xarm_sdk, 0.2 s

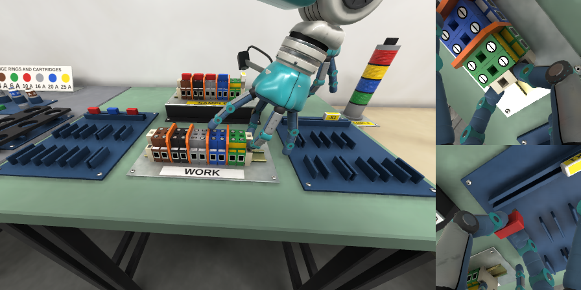R 567 -140 86, 1 0 -100, -95 -31 -1, 6, tips 0 -10 122, 83 0 119, 0 10 122, -83 0 119. L 414 -18 45, -6 35 -94, 100 9 -3, 17, tips 0 15 122, 75 0 122, 0 -15 122, -75 0 122. Base. Head 7 36. Camera 164 11 207, 80 10 -59, 13 -99 0
right.set_servo_cartesian([567.5, -140.1, 86.0, -179.6, 0.2, -71.9])
right.set_gripper_position(43)
right.move_thumb(0.0, -9.7, 122.4)
right.move_index(82.7, 0.0, 118.6)
right.move_middle(0.0, 10.1, 122.0)
right.move_ring(-83.4, 0.0, 118.6)
left.set_servo_cartesian([414.1, -18.3, 44.5, -178.2, -20.6, 94.7])
left.set_gripper_position(113)
left.move_thumb(0.0, 15.1, 121.5)
left.move_index(75.4, 0.0, 122.1)
left.move_middle(0.0, -15.1, 122.4)
left.move_ring(-75.3, 0.0, 121.6)
base.move(0.0, 0.0, 0.0)
head.move(7.4, 36.0)

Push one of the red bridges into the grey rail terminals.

right.set_servo_cartesian([567.5, -140.2, 91.4, -179.7, 0.2, -71.9])
right.set_gripper_position(0)
right.move_thumb(0.0, 6.1, 112.5)
right.move_index(79.6, 0.0, 119.7)
right.move_middle(0.0, -11.9, 107.0)
right.move_ring(-85.1, 0.0, 118.1)
left.set_servo_cartesian([414.1, -19.5, 47.1, -178.2, -20.5, 94.6])
left.set_gripper_position(14)
left.move_thumb(0.0, -14.9, 97.5)
left.move_index(75.3, 0.0, 122.2)
left.move_middle(0.0, 26.9, 81.4)
left.move_ring(-75.0, 0.0, 121.7)
base.move(0.2, 0.0, 0.0)
